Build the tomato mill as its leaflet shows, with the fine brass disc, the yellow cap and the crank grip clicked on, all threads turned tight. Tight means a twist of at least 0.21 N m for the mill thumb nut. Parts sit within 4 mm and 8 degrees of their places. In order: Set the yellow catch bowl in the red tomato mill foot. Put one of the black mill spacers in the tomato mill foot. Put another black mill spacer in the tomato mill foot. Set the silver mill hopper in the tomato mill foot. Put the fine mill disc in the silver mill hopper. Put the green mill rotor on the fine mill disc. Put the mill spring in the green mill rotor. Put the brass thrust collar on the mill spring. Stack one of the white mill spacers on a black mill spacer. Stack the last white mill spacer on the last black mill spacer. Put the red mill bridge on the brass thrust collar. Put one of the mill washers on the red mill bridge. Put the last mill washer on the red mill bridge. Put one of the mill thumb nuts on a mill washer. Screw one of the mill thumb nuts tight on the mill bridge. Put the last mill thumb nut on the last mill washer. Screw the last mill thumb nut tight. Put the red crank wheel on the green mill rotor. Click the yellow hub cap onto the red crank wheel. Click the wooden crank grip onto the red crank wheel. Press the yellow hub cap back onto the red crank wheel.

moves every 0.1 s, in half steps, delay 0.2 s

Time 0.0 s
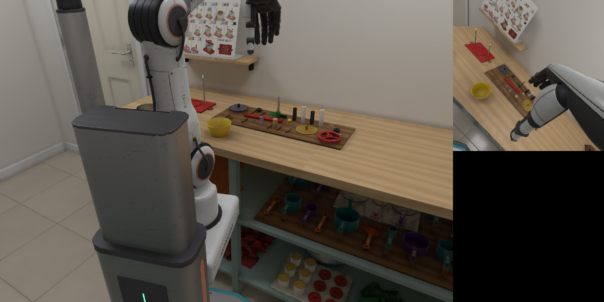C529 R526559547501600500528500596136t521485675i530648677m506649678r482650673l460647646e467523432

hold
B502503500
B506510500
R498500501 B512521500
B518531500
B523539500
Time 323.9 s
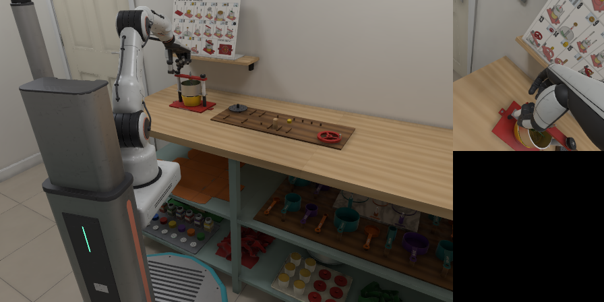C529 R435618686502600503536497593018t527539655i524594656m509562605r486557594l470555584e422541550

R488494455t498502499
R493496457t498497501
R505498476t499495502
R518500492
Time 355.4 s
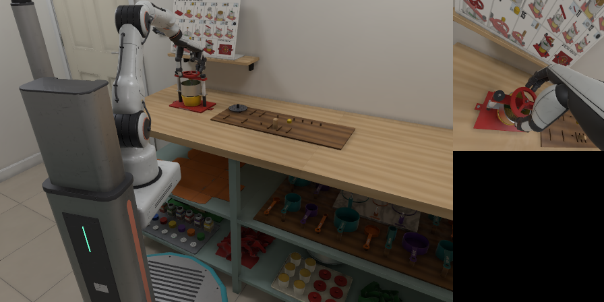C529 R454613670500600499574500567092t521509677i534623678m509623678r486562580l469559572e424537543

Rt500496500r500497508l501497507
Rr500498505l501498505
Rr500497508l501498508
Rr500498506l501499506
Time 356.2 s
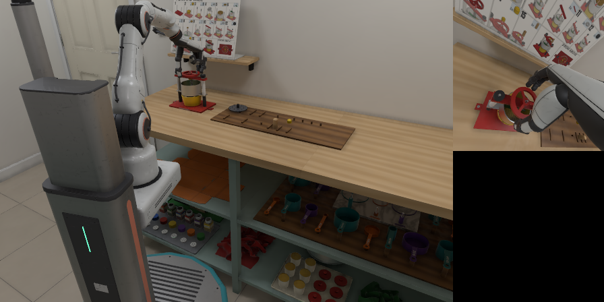C529 R454613670500600499574500567103t521504677i534628678m509629678r486557593l470556584e424537543

R501480497
R501472497
R501468497
R501474497
hold
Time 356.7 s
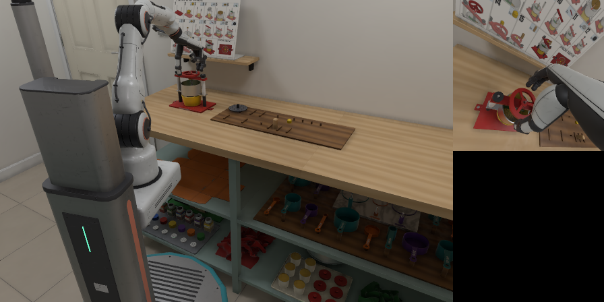C529 R454610670500600499575500567103t521504677i534628678m509629678r486557594l470556585e424537543

hold
hold
hold
hold
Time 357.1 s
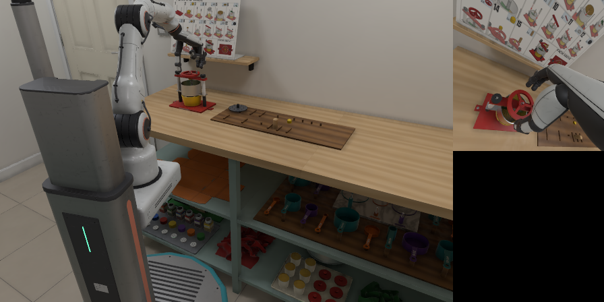C529 R454607670500600499575500567103t521504677i534628678m509629678r486557594l470556585e424536543

Rt500498500i498504500m499490498
Rt500491501i494511501m498463485
Rt500485500i492516500m498443459
Rt500485499i491514498m501447442
Rt500489498i495508498m500471448
Ri494505498m501490474
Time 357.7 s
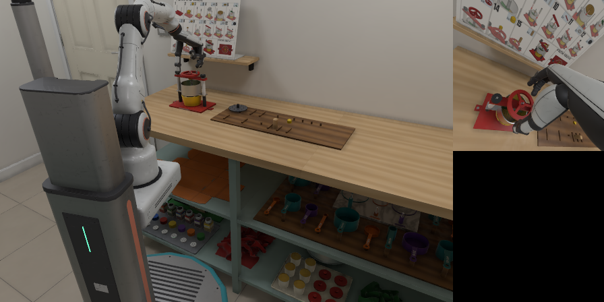C529 R454607670500600499575500567099t521495677i529640679m508591661r486557594l470556585e424536543

Rm501497490
Rm501500494
R501496497500498500500t500503501i499497501
R507490495t500509502i500491502
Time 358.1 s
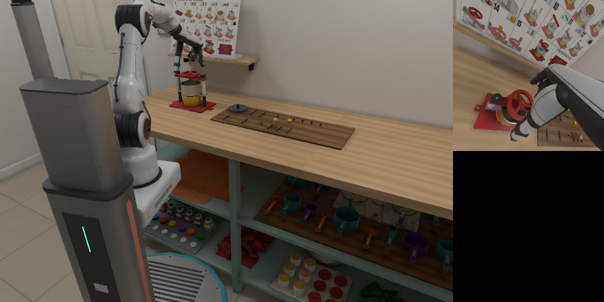C529 R454607670500600499575500567099t521484675i522649676m508562611r486557594l470556585e424536543

R517488489502496499500t500514502i500489502m500500499
R532492478502494499500t500513501i500489501
R545500468500490500500t500510500i500489500
R558508463500486500500t500508499i500490499
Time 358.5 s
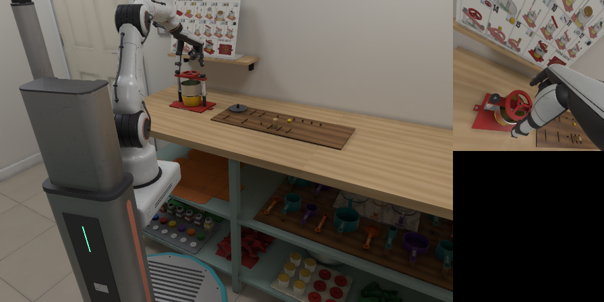C529 R455606670501600499573500568087t522493677i521640678m509562606r486557594l470556585e424536541

R565514458500486500500t500509499i500490499
R568516456502486499500t500510500i500489500
R570516455502484499500t500511500i500487500
R568518456503486501500t500511500i500487494
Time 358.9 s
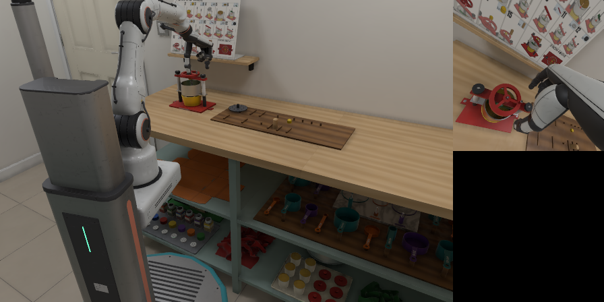C529 R467608662501600499567500575067t522506677i522626678m509562606r486557594l470556585e428532535

R571520457500486500500t500509497i500488488
R571520457500486500500t500509493i502488480
R567520459502484499500t500509486i502489485
R567520459502484499500t501508484i502490491
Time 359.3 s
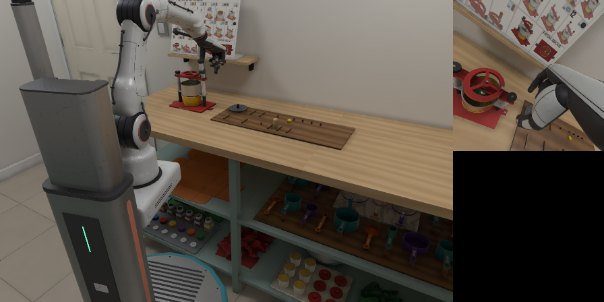C529 R482612653501600500558499582045t522519676i522609672m509562606r486557594l470556585e432530528

R570522455502486499500t500503492i501491498
R571522457502486499500t501506491
R569524458500486500500t501510495
R565522459500484500500t502511495
